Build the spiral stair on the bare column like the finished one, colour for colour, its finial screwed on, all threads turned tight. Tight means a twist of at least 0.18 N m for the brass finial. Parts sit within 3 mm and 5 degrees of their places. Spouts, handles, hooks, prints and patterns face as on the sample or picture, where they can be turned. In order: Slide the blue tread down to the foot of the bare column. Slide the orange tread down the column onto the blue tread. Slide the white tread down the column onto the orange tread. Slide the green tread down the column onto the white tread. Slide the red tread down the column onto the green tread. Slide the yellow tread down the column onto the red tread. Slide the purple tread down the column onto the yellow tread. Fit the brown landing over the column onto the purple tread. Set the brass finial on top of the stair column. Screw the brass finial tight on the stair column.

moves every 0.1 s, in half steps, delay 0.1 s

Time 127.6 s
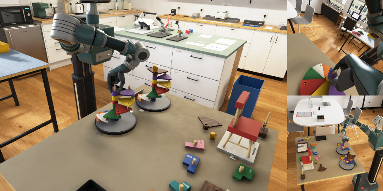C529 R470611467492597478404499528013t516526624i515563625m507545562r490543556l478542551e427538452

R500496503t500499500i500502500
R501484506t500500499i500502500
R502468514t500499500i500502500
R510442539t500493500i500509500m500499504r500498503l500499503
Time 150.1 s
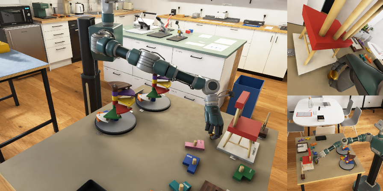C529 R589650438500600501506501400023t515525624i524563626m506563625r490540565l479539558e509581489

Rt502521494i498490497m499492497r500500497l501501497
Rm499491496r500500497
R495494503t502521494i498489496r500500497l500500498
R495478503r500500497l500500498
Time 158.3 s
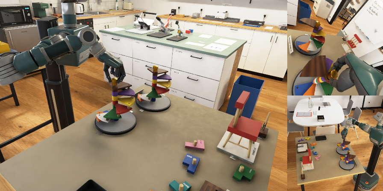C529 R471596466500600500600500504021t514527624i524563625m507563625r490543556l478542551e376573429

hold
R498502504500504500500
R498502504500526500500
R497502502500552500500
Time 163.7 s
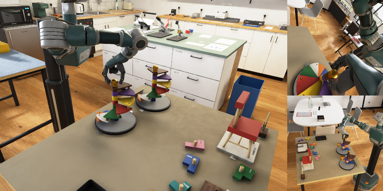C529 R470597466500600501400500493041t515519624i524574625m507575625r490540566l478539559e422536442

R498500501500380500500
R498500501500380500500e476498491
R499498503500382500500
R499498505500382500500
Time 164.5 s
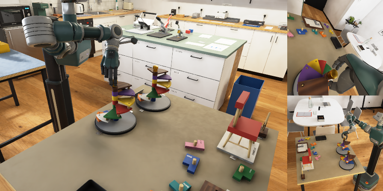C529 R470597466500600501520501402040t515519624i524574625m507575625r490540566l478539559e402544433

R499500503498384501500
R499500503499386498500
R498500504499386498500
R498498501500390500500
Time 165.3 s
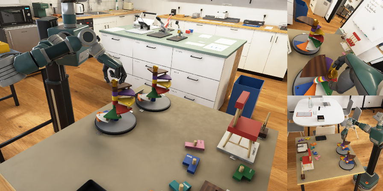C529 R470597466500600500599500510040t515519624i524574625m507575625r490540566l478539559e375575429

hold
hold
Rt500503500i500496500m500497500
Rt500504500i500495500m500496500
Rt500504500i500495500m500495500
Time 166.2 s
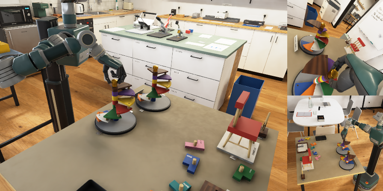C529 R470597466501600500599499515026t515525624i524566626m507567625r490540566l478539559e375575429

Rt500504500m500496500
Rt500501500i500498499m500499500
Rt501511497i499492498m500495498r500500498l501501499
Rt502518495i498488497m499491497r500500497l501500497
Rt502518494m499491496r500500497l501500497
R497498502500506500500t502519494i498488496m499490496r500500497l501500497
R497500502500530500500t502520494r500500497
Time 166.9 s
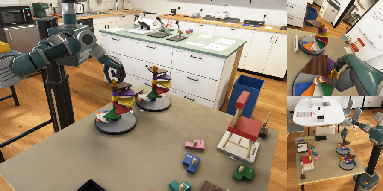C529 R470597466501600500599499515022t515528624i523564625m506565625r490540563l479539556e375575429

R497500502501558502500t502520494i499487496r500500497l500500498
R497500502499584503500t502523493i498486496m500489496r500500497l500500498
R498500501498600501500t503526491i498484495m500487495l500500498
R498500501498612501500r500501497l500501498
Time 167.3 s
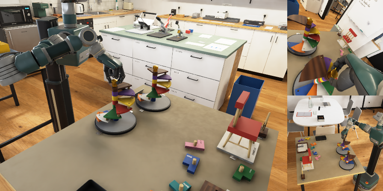C529 R470597466500600500596500471021t515528624i524564625m506565625r490540559l479539554e381568429

R498500501500616500500e592404506
R498500504500618500500l500501499
R497500502500618500500r499501499l500501499e604402531
R497500502500618500500
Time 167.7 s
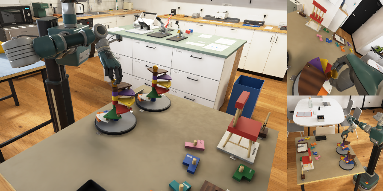C529 R470597466500600500544500410021t515528624i525563625m506564625r490541557l479540552e402548432

R497500502500618500500e589438540
R497500502501618502500t503527490i497486495r500502499l500501499e577450540
R497500502501618502500e560454539
R497500502500618500500e545466533
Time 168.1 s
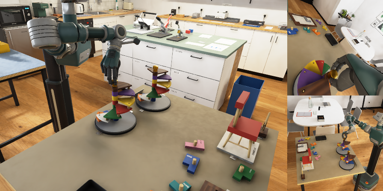C529 R470597465500600501463500407021t515528624i525563625m506564625r490543556l478542551e418537440

R497500502500618500500
R497500502500618500500e521496511
R497500502500618500500
R497500502499618498500
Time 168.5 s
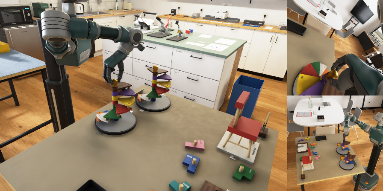C529 R470597466499600500406499466021t514527624i525563625m506564625r490543556l478542550e423534443

R497500502502618499500
R497500502502618499500e462538467
R499500503501618497500e448558456
R498500501501618497500t506527490e433568454
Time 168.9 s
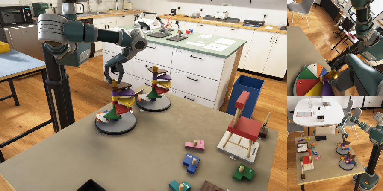C529 R470597466499600500412499547021t513528624i525563625m506564625r490543556l478542550e416541437

R497500502501618497500e421572456
R498500501500618500500e410574463
R498500501500618500500
R498500501499618498500
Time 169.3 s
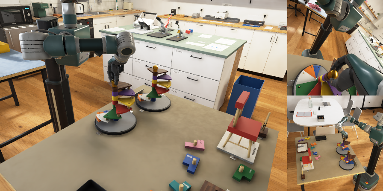C529 R470597466499600501475499597021t514528624i525563625m506564625r490543556l478542550e399555430

R497500502500616496500
R497500502500598496500
R498500501501574497500
R498498501499542498500
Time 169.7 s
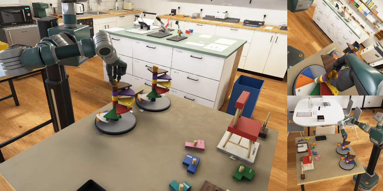C529 R470597466500600501547499588020t514528624i525563625m506565625r490543556l478542550e383567428

hold
hold
hold
Rt503514496i498492498m500493497
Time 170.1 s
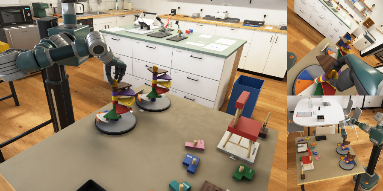C529 R470597466500600501557499582021t514528624i525564625m506565625r490543556l478542550e382568428

R497496502t499500500i500499500m500499500
Rt500499500i500501500m500501500
Rt500499500i500501500m500501500
Rt500498500i500502500m500502500
R499498503500496500500t500497500
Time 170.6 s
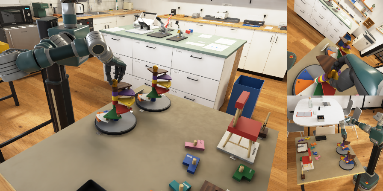C529 R470597466500600501557499582025t514526624i525566626m506567626r490543556l478542550e382568428

R499498503500476500500t501493500i499509499m500508499r500498503l500498503
R499500503498448501500i499508499r500499503l500499503
R499500503497418499500m500505500r500498506l501498506
R499500503500396500500r500500504l501499503e580442506
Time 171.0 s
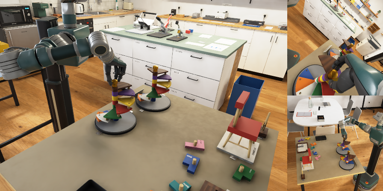C529 R470597465500600500536500593039t515520624i524574625m506575625r490542559l478541553e388563428

R499498503500386500500r500500502
R499498503500384500500r500500502l500500502
R499498503500384500500l500500503e593456524
R498500504500384500500r500500502l500500502
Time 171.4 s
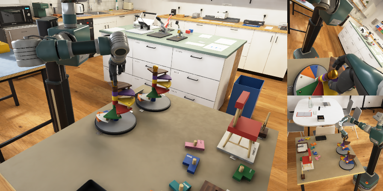C529 R470597465500600501458499591041t515519624i524575625m506575625r490541563l478539557e408552432

R498500504499384498500r500500502l501500502
R498500504497384499500e561460531
R499498503498384501500r500499501e548430541
R499496503498384501500r500499501e531422544
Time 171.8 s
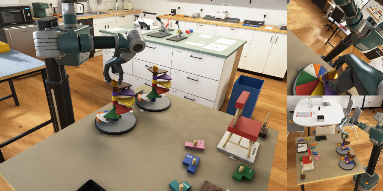C529 R470597465500600501405500530041t515519624i524575625m506575625r490541565l479539559e420543438

R498498504500384500500e516440535
R497500502500384500500e501466518
R497500502500384500500
R499500503500384500500e476500491
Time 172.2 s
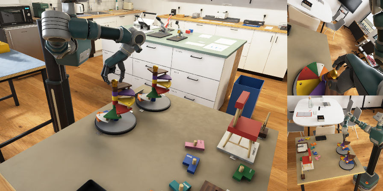C529 R470597465500600500413500450041t515519624i524575625m506575625r490540566l479539560e421534443

R499498503500386500500
R498498504500386500500
R498500504499384498500e433530465
R498500504499384498500
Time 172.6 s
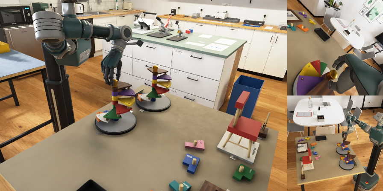C529 R470597465500600501477501403041t515519624i524575625m506575625r490540566l479539560e411537438

R499498503500384500500
R499500503498384501500
R499500503499384498500
R498500504499386498500
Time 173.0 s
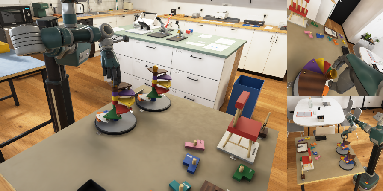C529 R470597465499600500557501417041t515519624i524575625m506575625r490540566l479539560e392554430

R498498501500386500500
R498498501500390500500
R499498503499406498500
R499500503501426497500
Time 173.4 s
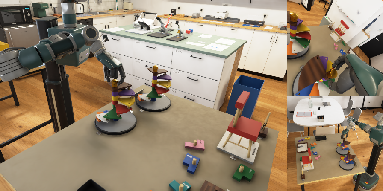C529 R470597466500600500598500482041t515519624i524575625m506575625r490540566l479539560e377573429

R499500503502456499500
hold
R499498503500496500500
hold
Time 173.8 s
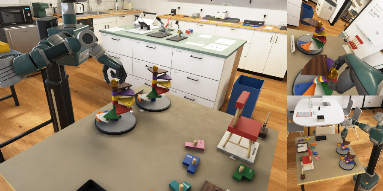C529 R470597466500600500600500509041t515519624i524575625m506575625r490540566l479539560e375575429

hold
R498502501t500501501i499499501m500497500
R498504501t500504501i499496501m500495500
R499502503499500503500t500505500m500495500
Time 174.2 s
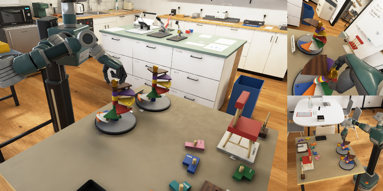C529 R470597465500600500600500509038t515520625i523574626m506572625r490540566l479539560e375575429

Rt500506500i500494500m500495500
Rt500505500i500493500m500495500
Rt500505500i500493500m500495500
Rt500505500i500493500m500495500
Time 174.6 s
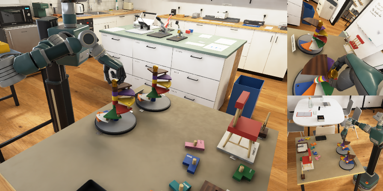C529 R470597466499600500600501509025t515526625i524567626m506566626r490540566l479539560e376574429

R497500502499506498500t500502499i500497499m500499499
R497500502500526500500t501512496i499493497m500495497r500500499l500500499
R497500502500552500500t502523493i498488496m499490496r500500497l500500497
R498500504500580500500t503528490i498484495m499486495
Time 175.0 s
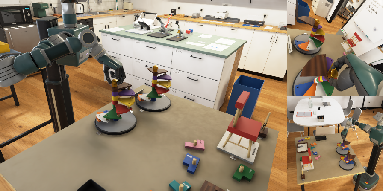C529 R470598465499600500600501491022t515528624i524566626m506565625r490540565l479539558e377573429

R499498503500602500500r500500497l501500497
R499498503500612500500i497483494m500487494r500500497
R499498503500616500500l501501498e596404508
R499500503500618500500i497484495r500500497l500500498e604396522
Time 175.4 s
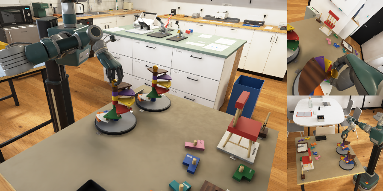C529 R470598466499600501566501425021t515528624i524565625m506564625r490540561l479540555e392558429

R499498503500620500500
R498498501500620500500t504528490m500488495r500501497l500500498e599426537
R498498501500618500500
R498498501500618500500e571456537
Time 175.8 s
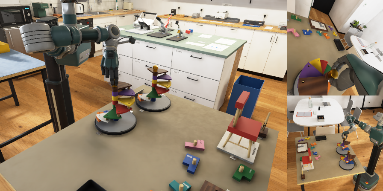C529 R470598466500600501489501401021t514528624i524564626m507564625r490541558l479540553e412541436

R498500501501618502500m499488495r499501499l500501499e556460536
R498500501500620500500e542468531
R498500501502620499500
R497500502502618499500t505528489r500501499l500501499e515500505
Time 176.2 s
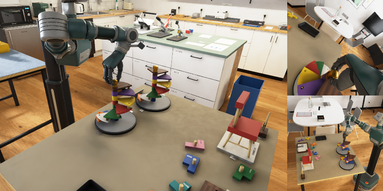C529 R470598466500600500419500442021t514528624i524564626m506564625r490542557l478541552e422535442

R497500502502618499500
R497500502502620499500
R497500502502620499500
R498498501503620498500e460538468
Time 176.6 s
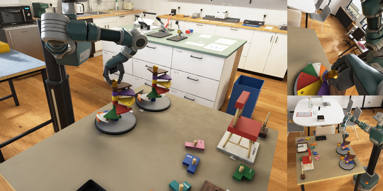C529 R470598466500600499402500521021t514528624i524564626m506564625r490542556l478542551e420537441

R498498501503618498500e443554459
R497500502503620498500e429570454
R497500502502620499500t507528490r500501500e414570458
R497498502501620497500e409576464
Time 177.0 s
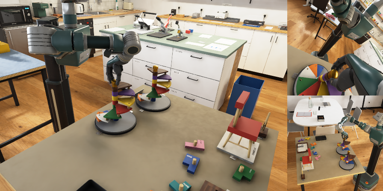C529 R471598466499600499450500586021t514528624i524564626m506564625r490543556l478542551e407549432

R497498502501620497500
R496498500502620496500
R496498500502618496500
R497498502501600497500
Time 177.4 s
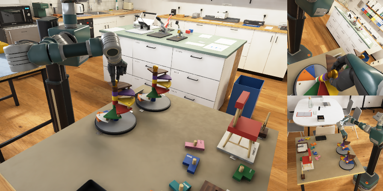C529 R470598466499600499530501595021t514528624i524564626m506565625r490543556l478542551e388563428

R497498502501578497500
R497498502501546497500
R497498502502520496500
hold
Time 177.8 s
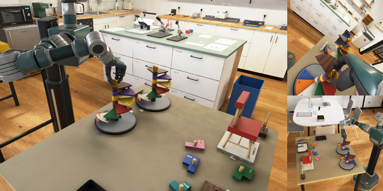C529 R470598466499600500562501578021t514528624i524565626m506565625r490543556l478542551e381569429

hold
R497496502t504516495i498491497m500493497
Rt500501500i500499500m500499500
Rt500499500i500501500m500501500
R498496504499500498500t500498500i500501500m500501500
Rt500498500i500501500m500501500
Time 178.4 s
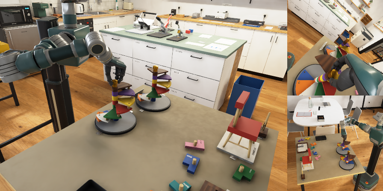C529 R470597466499600500563500578025t514527624i524567626m506567625r490543556l478542551e381569429

R499498503499496498500t500498500i500502500m500502500
R500498500502474499500t501493500i500507499m500507499r500499502l500499501
R500498500500446500500t501493500i500507499m500509499r500500504l500500503
R499500503500416500500t501495500m500505500r500499504l500499503e558450500
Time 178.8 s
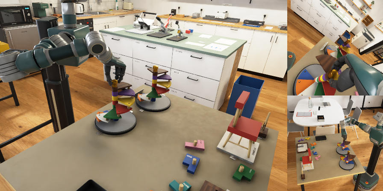C529 R470597465500600500553500585034t514522624i524571625m506572625r490542557l478541552e384566428

R499498503500394500500r500497504l501498506
R499498503500382500500r500497504
R499498503500380500500i499500500r500498503l500500503e599446518
R498498504500380500500r500500502l500500502
